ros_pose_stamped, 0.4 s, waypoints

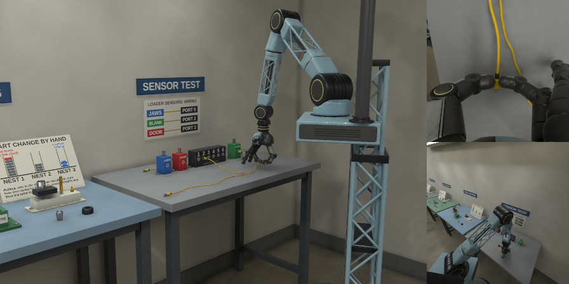R 408 -369 880, 1 -1 -100, 92 -38 1, 4, tips 0 -17 157, 30 103 172, 0 11 159, -30 103 172. Base. Camera 3 1891 1397, 28 -94 -17, -96 -29 0
pose: {position: {x: 0.4079, y: -0.3689, z: 0.8798}, orientation: {x: 0.831, y: 0.556, z: 0.001, w: 0.004}}
gripper: {position: 0.0044}
thumb: {thumb_x: 0.0000, thumb_y: -0.0166, thumb_z: 0.1570}
index: {index_x: 0.0303, index_y: 0.1035, index_z: 0.1722}
middle: {middle_x: 0.0000, middle_y: 0.0112, middle_z: 0.1587}
ring: {ring_x: -0.0303, ring_y: 0.1035, ring_z: 0.1722}
base: {forward: 0.0000, left: 0.0000, turn_left: 0.000}

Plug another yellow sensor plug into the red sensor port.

pose: {position: {x: 0.4081, y: -0.3686, z: 0.9034}, orientation: {x: 0.831, y: 0.556, z: 0.002, w: 0.000}}
gripper: {position: 0.0000}
thumb: {thumb_x: 0.0000, thumb_y: 0.0008, thumb_z: 0.1459}
index: {index_x: 0.0303, index_y: 0.0980, index_z: 0.1756}
middle: {middle_x: 0.0000, middle_y: -0.0158, middle_z: 0.1404}
ring: {ring_x: -0.0303, ring_y: 0.0980, ring_z: 0.1756}
base: {forward: 0.0002, left: 0.0000, turn_left: 0.000}
